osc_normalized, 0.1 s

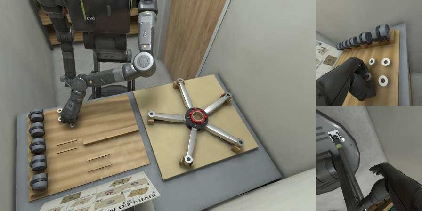R -42 -211 488, -65 53 -54, 3 -69 -72, 96, tips 15 -12 123, 21 106 124, 4 106 125, -12 107 122, -28 104 102. L 434 -144 835, 0 0 -100, -83 56 0, 12, tips 17 -26 107, 18 -64 108, 6 -43 74, -10 -40 66, -21 -39 59. Base. Camera 951 166 1776, -53 12 -84, 6 99 11

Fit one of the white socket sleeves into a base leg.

[0.000, 0.000, 0.000, 0.000, 0.000, 0.000, -1.00, 0.000, 0.000, 0.000, 0.000, 0.000, 0.000, 0.000, 0.000, 0.000, 0.000, 0.000, 0.000, 0.000, 0.000, 0.000, 0.000, 0.000, 0.000, 0.000, 0.000, 0.000, 0.85, 0.000, 0.000, 0.000, 0.001, 0.009, 0.000, 0.000, 0.000, 0.000, 0.000, 0.000, 0.000, 0.000, 0.000, 0.000, 0.000, 0.000, 0.000]
